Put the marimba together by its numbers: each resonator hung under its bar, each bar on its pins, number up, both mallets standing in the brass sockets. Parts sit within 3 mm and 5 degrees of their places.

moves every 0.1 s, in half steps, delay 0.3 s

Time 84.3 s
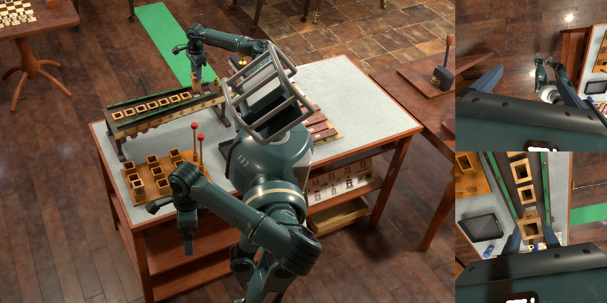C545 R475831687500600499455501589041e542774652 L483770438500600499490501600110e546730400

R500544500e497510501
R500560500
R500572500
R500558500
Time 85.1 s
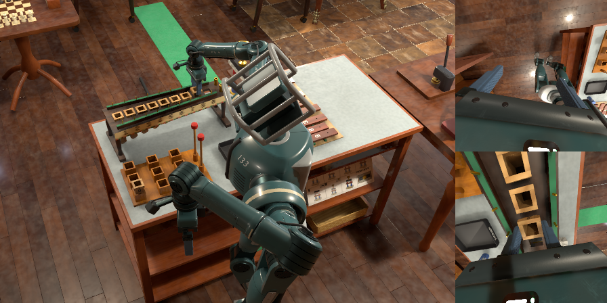C545 R475852687500600499455501589041e539776652 L482770438500600499490501600110e546730400

hold
hold
R500500500
hold
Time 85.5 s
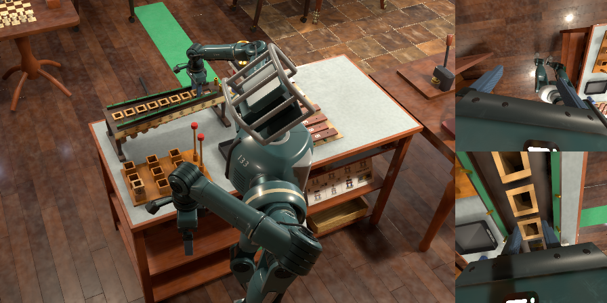C545 R475854687500600499455501589041e538776652 L483770438500600499490501600110e546730400

R500500500500500500510
R500500500500500500509
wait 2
R500486500
R500460500
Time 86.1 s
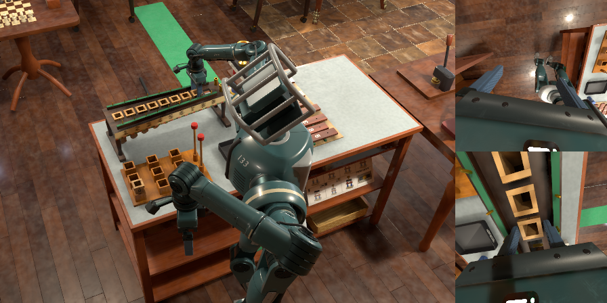C545 R475854687500600499455501589050e538776652 L483770438500600499490501600110e546730400

R496442494500506500506
R486436482500514500500
R468444460501524498500
R450460436501532498500
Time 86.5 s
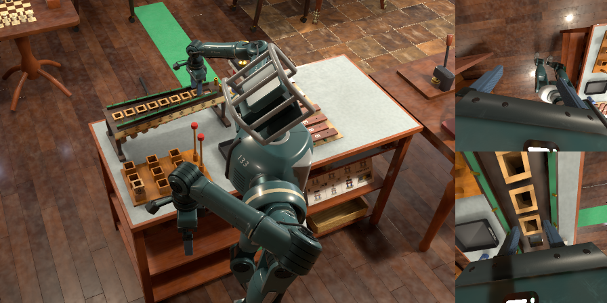C545 R475847686500600499456501590055e540775652 L483770438500600499490501600110e546730400

R433476417500536500500
R426488408500540500500
R424496402498542499500
R424500402498542499500
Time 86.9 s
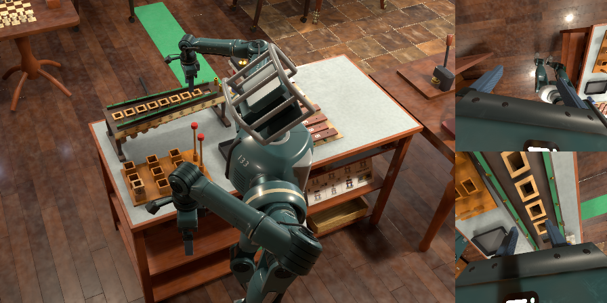C545 R464837673500600500478500597056e536775653 L483770438500600499490501600110e546730400

R424502401500540500500
R428504398500540500500
R436508394500542500500
R443514392500542500500
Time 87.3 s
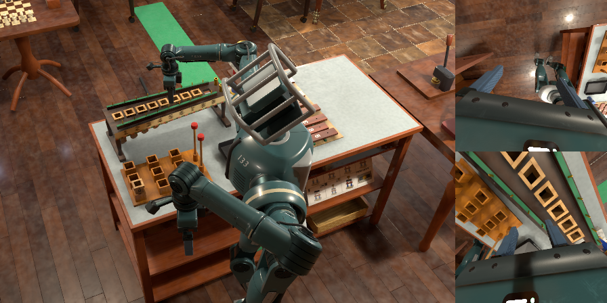C545 R445837648500600499513500599056e522777652 L483770438500600499490501600110e546730400

R452520390500542500500e432510481
R462528387500542500500e434506477
R469532385502540501500
R476536384500540500500
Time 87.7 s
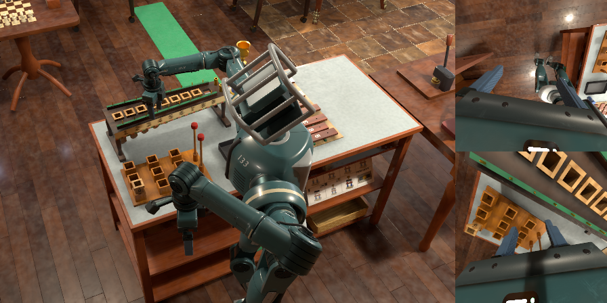C545 R434840627501600500540500592056e506781649 L482770438500600499490501600110e546730400

R482538384499542502500
R484538385499542502500
R484540385500542500500
R482540384500542500500
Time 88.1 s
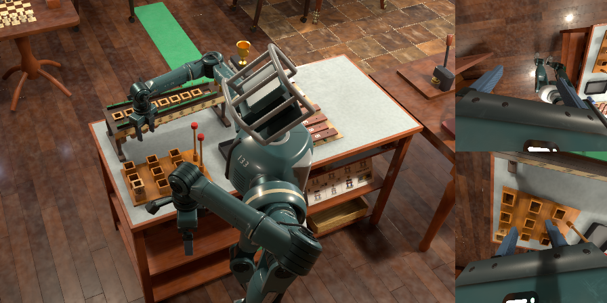C545 R428848601500600500566500575056e491784642 L482770438500600499490501600110e546730400

R484542391500538500500
R487546410500534500500
R491546439499526502500
R495542473499514502500
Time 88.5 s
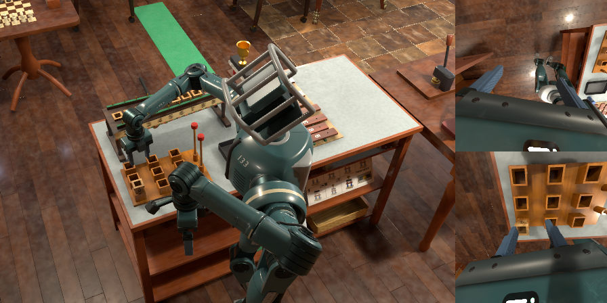C545 R424857576501600500586499551056e476791629 L482770438500600499490501600110e546730400

R500530494
hold
hold
hold
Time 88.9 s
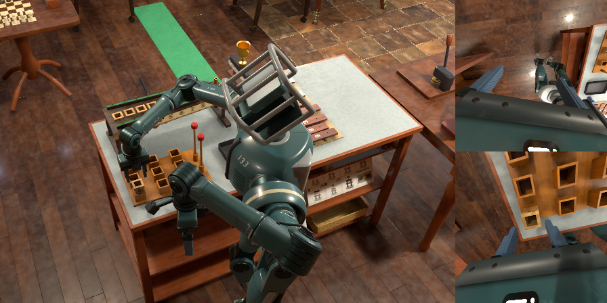C545 R423866568500600500592500540056e472796623 L482770438500600499490501600110e546730400

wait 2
R498520499
R498540499500502500500
R499542502e497510492
R499532502
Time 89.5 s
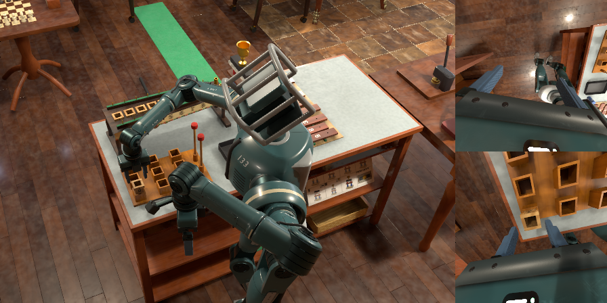C545 R423866568500600500592500540056e472796623 L483770438500600499490501600110e546730400

R500516500
hold
hold
R500500500500500500477
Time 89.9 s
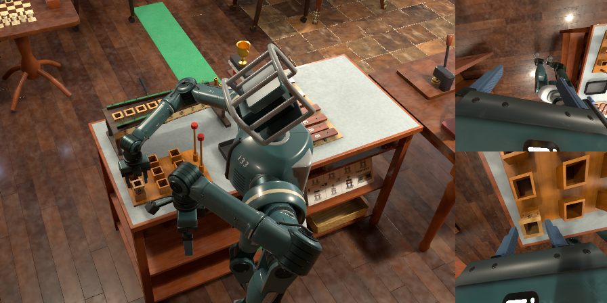C545 R423874568500600500592500539056e472798621 L482770438500600499490501600110e546730400

hold
hold
hold
hold
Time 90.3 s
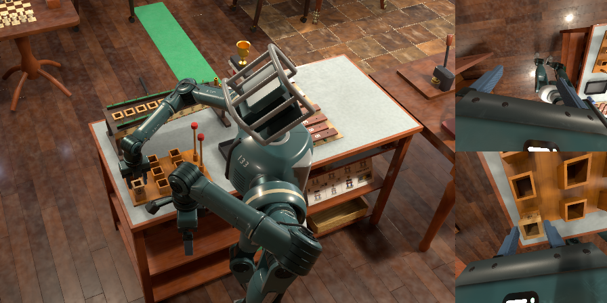C545 R423874568500600500592500539042e472798621 L483770438500600499490501600110e546730400

hold
R500472500
R500440500
R500418500
R502410505500498500500
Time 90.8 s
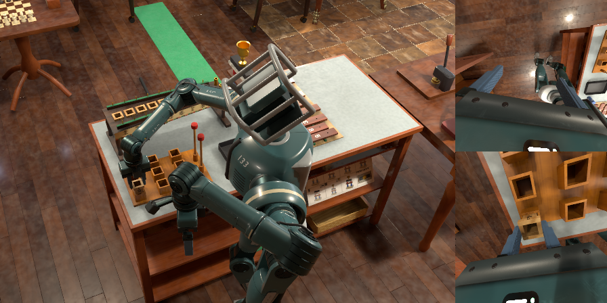C545 R423872568500600500592500540041e472797622 L482770438500600499490501600110e546730400

R507422526501488498500
R513442556501476498500
R520452587500468500500
R524454610498462499500
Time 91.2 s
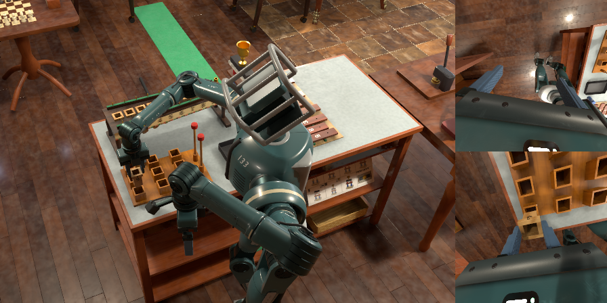C545 R424854570500600500590500543041e474790626 L483770438500600499490501600110e546730400

R526454617499460497500
R526454617501460498500
R526454617502460501500
R526454617500458500500
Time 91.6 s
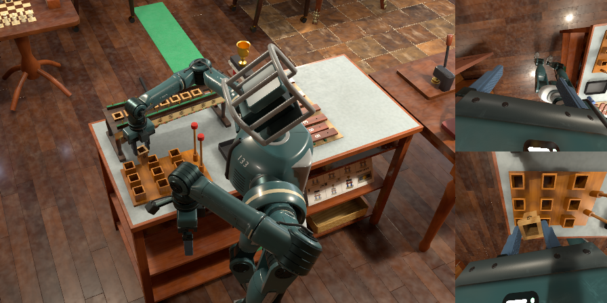C545 R429843593500600499575500566041e488785639 L483770438500600499490501600110e546730400

R530456618500458500500
R534462618500460500500
R541466616500460500500
R551472614501458498500
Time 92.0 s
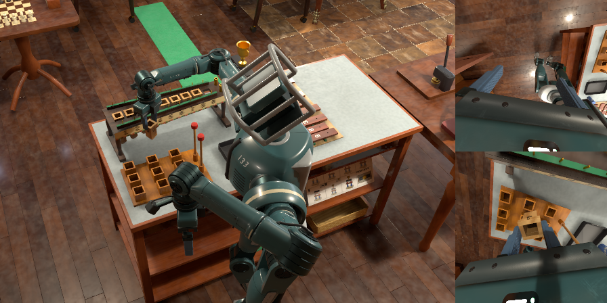C545 R435833619500600500551500586041e505780648 L483770438500600499490501600110e546730400

R560478611502458501500
R568486607502460501500
R574492603500460500500
R579498601500458500500e574498503
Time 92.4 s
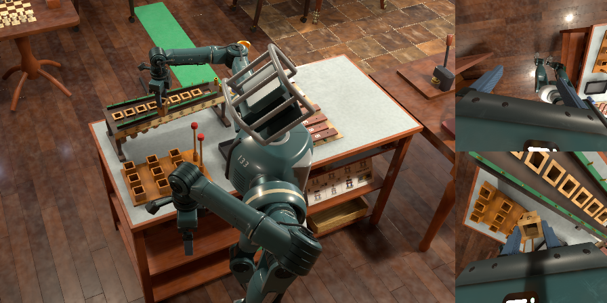C545 R446827644500600500522500598041e521778652 L482770438500600499490501600110e546730400

R583500598500458500500e566502500
R583500598501460498500
R584502599501460498500
R581504595500460500500
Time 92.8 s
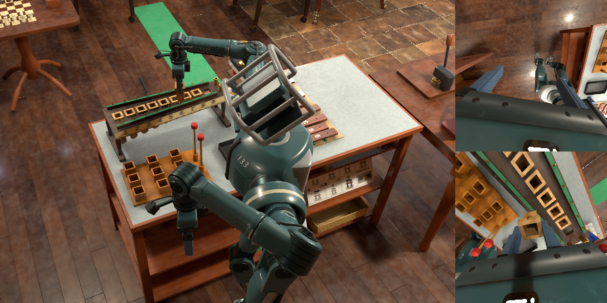C545 R466825670500600499487500599041e538777652 L483770438500600499490501600110e546730400

R571510583502464501500
R556520566502470501500e520506497
R533528538500480500500
R510532512
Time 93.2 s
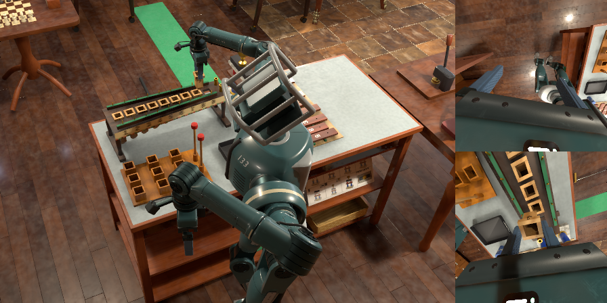C545 R482827688500600500462500593041e548775651 L483770438500600499490501600110e546730400

R501520503
R500506500
hold
hold
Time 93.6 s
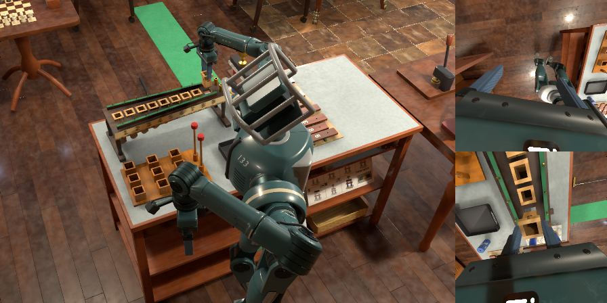C545 R486832693500600500454500589041e549776651 L482770438500600499490501600110e546730400

hold
R501506498
R501512498502500501500
R501522498
R502530501
R499536502
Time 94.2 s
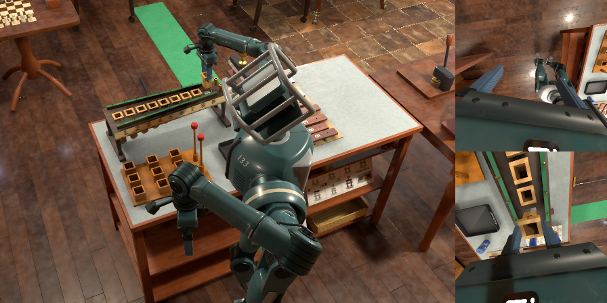C545 R487834692500600501454499589041e549776651 L483770438500600499490501600110e546730400

R498540499
R500550500
R500556500
R500548500
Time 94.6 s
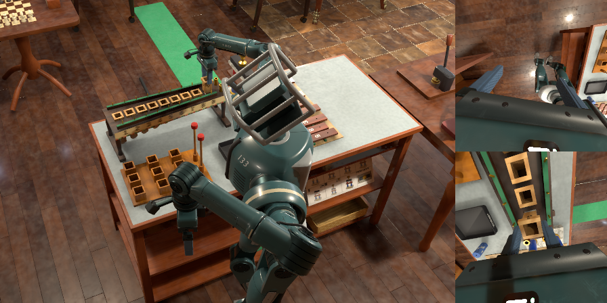C545 R487843692500600500454500589041e549777651 L483770438500600499490501600110e546730400

R500532500
R500518500e497508503
R500510500
R499508502
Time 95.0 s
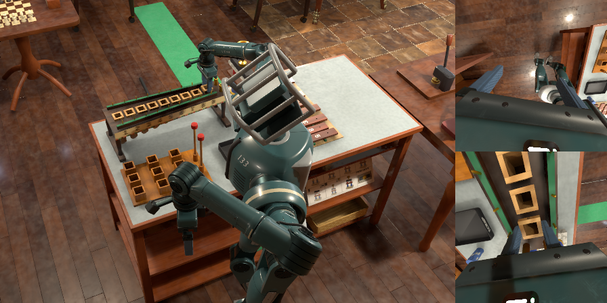C545 R487852692500600500454500589041e547777651 L482770438500600499490501600110e546730400

hold
hold
R500504500500500500510
R498496499500500500509
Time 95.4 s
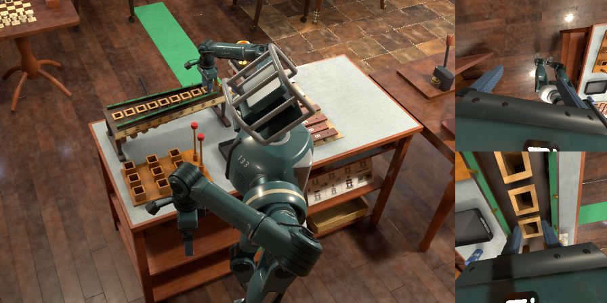C545 R487852692500600500454500589041e547778651 L483770438500600499490501600110e546730400

R500474500
R503446499500498500500
R503418493500490500500
R505398487500482500500e524496494
R514394469500476500500e533498491
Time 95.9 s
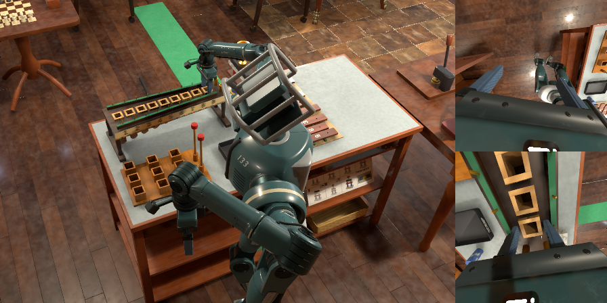C545 R487849692500600500454500589050e548777651 L482770438500600499490501600110e546730400

R521400450500474500500
R527420442498476499500
R527444442498480499500
R518474458498486499500
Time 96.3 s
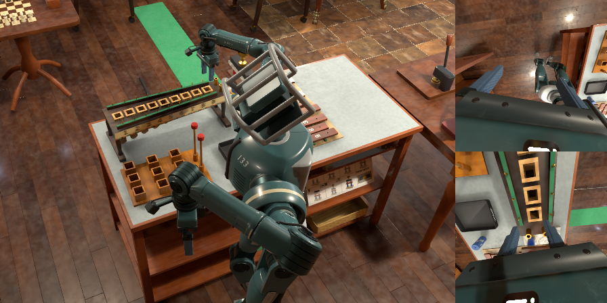C545 R489824686499600501440499580050e556775649 L482770438500600499490501600110e546730400

R509498478
R504506491498498499500
hold
hold
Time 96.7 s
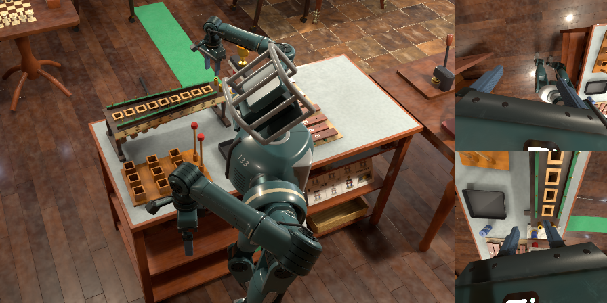C545 R493817677499600500432499573050e562774646 L483770438500600499490501600110e546730400

hold
B497499497
B487496488
B474492475
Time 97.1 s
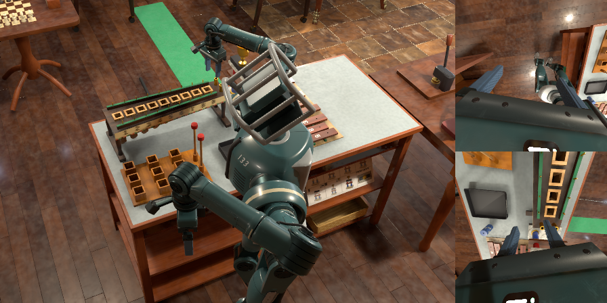C545 R494817676500600500432500573050e562774646 L482770438500600499491501600110e546730400

B461489462
B451486453
B445485448
B443485447
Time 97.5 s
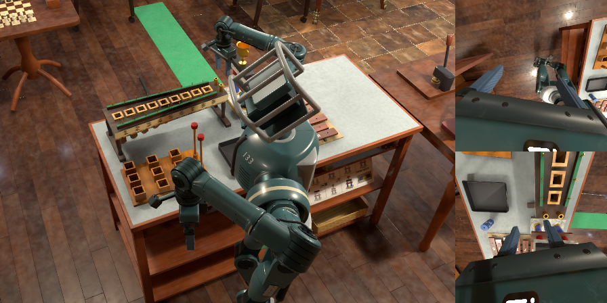C545 R514817683500600500437500578050e581774649 L486770447501600499498501600110e547730404

B445485448
B451486453
B460489461
B472492473
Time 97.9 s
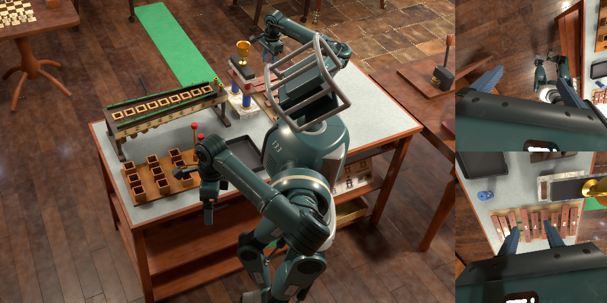C545 R573817696499600500452500588050e626774650 L503770468500600499516501599110e553730414

B485496486
hold
hold
hold
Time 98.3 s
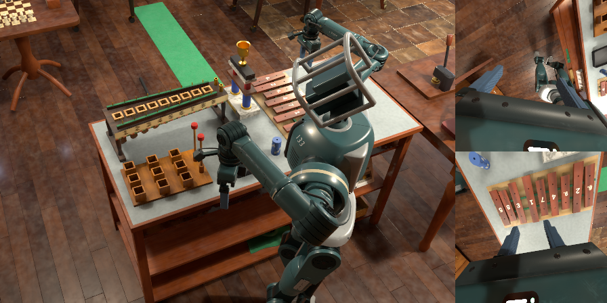C545 R596817698499600500458500591050e651774648 L510770475500600499523501597110e557730419

hold
hold
R500500500
hold
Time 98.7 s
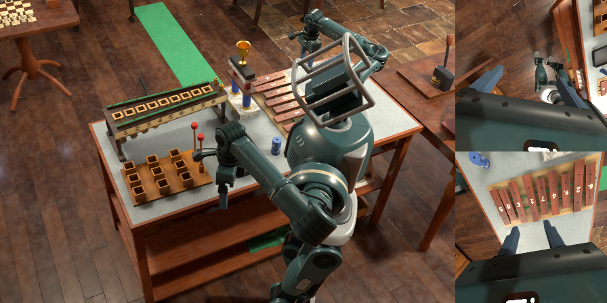C545 R594817697500600500458500591050e650774648 L509770475500600499522501597110e556730419

hold
hold
R500524500
R499554502
R499586504
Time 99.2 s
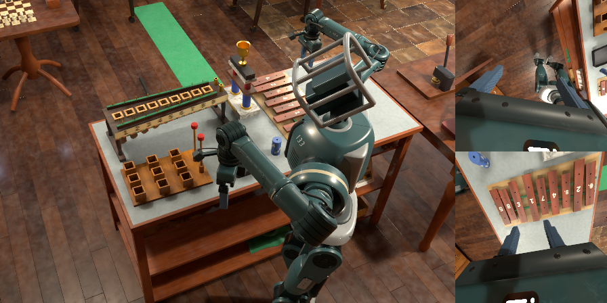C545 R595817697500600500458500591050e650774648 L509770475500600499522501597110e557730419

R499610504e499514502
R497622501e495520507
R497624501e487516512
R499624504502498501500e478514517 Le501502503
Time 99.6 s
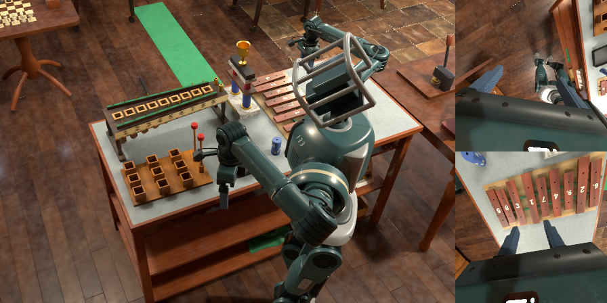C545 R594835698500600499458500591050e650776648 L509770475500600499522501597110e557730419

R499622502e472516522 Le502498501
R497616501e462514526
R499608502500500500500e457518529
R499580502
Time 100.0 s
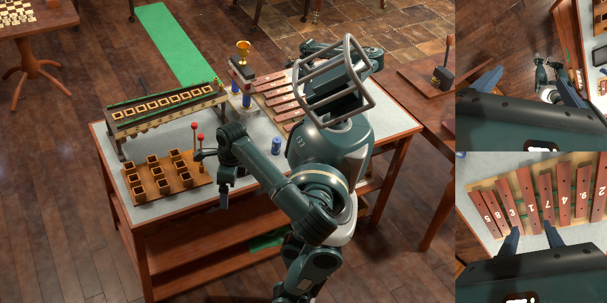C545 R594860698500600500457500590050e646779652 L509770475500600499523501597110e557730419

R500548500
R500522500
hold
R500500500
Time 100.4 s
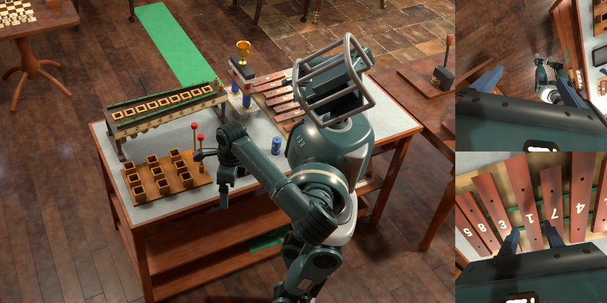C545 R594881699500600499457501590050e638782657 L509770475500600499522501597110e557730419

hold
hold
R499520497
R500540496501500498500e465492519
R499540497e461488519
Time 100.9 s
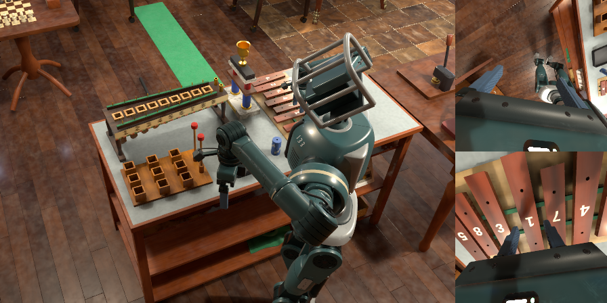C545 R594883698500600500457500590050e637782657 L509770475500600499522501597110e557730419

R501530498e463490518
R500516500502500501500
hold
R500500500
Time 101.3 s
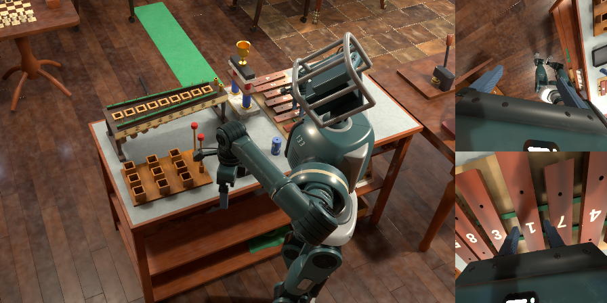C545 R594891698501600500457500590050e629780661 L509770475500600499522501597110e557730419

hold
R500500500500500500481
hold
hold
hold
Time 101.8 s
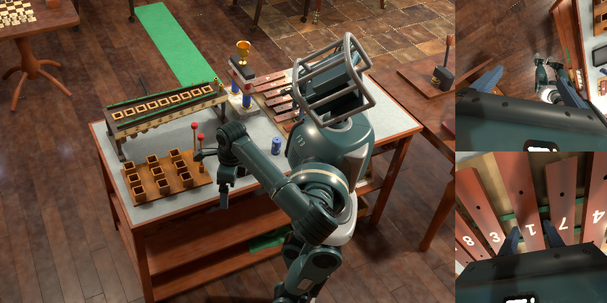C545 R594891698500600501457500590048e629780661 L509770475500600499522501597110e557730419

hold
hold
R500472500
R500440500e539480483 Le500500500
R503408499e553474473 Le500500500
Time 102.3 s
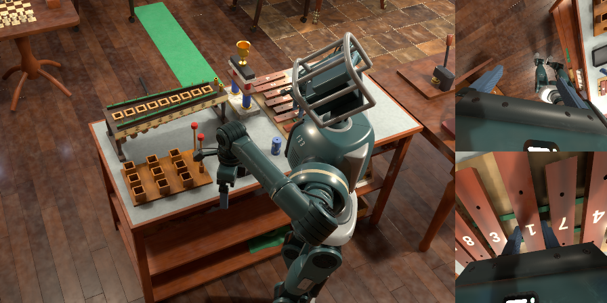C545 R594891698500600501457500590039e629780661 L509770475500600499522501597110e557730419

R502384501e560476465
R500372500e557476464 Le500500500
R500370500e544476468
R500370500e537482471
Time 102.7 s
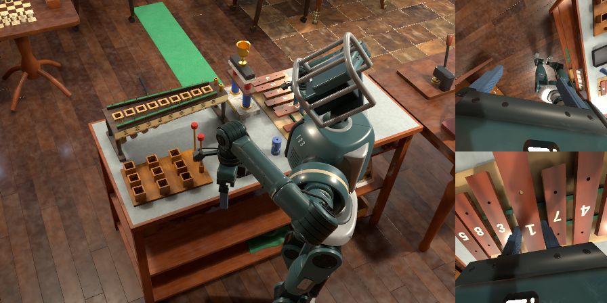C545 R594876698500600501457499590039e640775655 L509770475500600499522501597110e557730419

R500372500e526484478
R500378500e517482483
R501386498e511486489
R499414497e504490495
